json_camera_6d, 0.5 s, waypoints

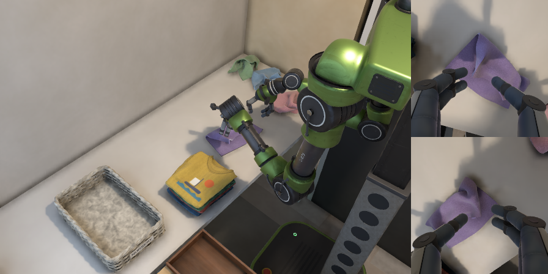R 224 -110 1675, -22 56 80, 98 15 16, 37, tips 0 -27 145, 12 27 147, -12 27 147. L 87 -43 1607, -12 51 85, 30 -80 52, 38, tips 0 28 146, 12 -27 147, -12 -27 147. Base. Camera 2050, 1 -70 -72
{"right": {"position": [0.224, -0.110, 1.675], "rotation": [0.034, -0.812, 0.583, 0.976, 0.153, 0.157], "gripper": 0.037, "thumb": [0.000, -0.027, 0.145], "index": [0.012, 0.027, 0.147], "middle": [-0.012, 0.027, 0.147]}, "left": {"position": [0.087, -0.043, 1.607], "rotation": [-0.946, -0.319, 0.053, 0.298, -0.798, 0.524], "gripper": 0.038, "thumb": [0.000, 0.028, 0.146], "index": [0.012, -0.027, 0.147], "middle": [-0.012, -0.027, 0.147]}, "base": [0.000, 0.000, 0.000]}

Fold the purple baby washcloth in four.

{"right": {"position": [0.224, -0.101, 1.676], "rotation": [-0.148, -0.796, 0.587, 0.972, -0.007, 0.236], "gripper": 0.037, "thumb": [0.000, -0.027, 0.145], "index": [0.012, 0.026, 0.147], "middle": [-0.012, 0.026, 0.146]}, "left": {"position": [0.083, -0.031, 1.607], "rotation": [-0.979, -0.204, 0.008, 0.172, -0.803, 0.570], "gripper": 0.038, "thumb": [0.000, 0.028, 0.146], "index": [0.012, -0.026, 0.147], "middle": [-0.012, -0.026, 0.147]}, "base": [0.000, 0.000, 0.000]}
